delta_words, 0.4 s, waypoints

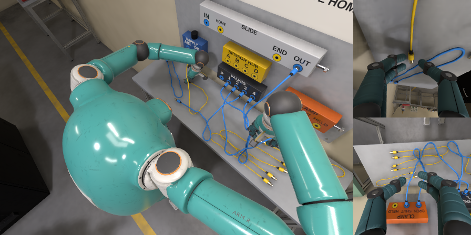R 213 621 250, 9 99 8, -69 1 73, 24, tips 0 -21 145, 12 20 146, -12 20 146. L -39 870 755, -31 91 28, -60 4 -80, 24, tips 0 21 146, 12 -20 147, -12 -20 146. Base. Camera 1675, -11 86 49, 99 13 0

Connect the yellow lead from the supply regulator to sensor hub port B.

R right 0 open 1t500500500i500500500m500500500 L left 11 down 26 away 12 ccw 2t500500500i500500499m500500500 B500500500
